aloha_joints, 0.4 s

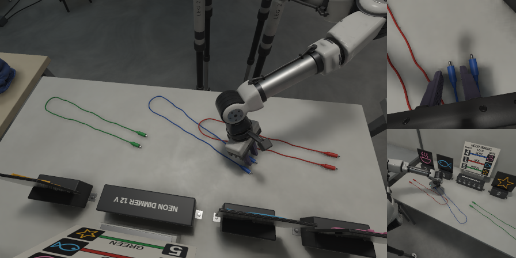R joints -56 98 110 119 -66 -85 51, 703 91 23, 21 40 -89, 89 -46 0, 30. Torso joints 633. Base. Camera 930 -28 626, -45 -12 -89, -15 99 -5
[-0.985, 1.713, 1.914, 2.079, -1.144, -1.486, 0.887, 0.27, 0.633, 0.000, 0.000, 0.000]

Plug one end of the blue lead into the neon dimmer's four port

[-0.984, 1.708, 1.920, 2.076, -1.137, -1.482, 0.886, 0.00, 0.633, 0.000, 0.000, 0.000]
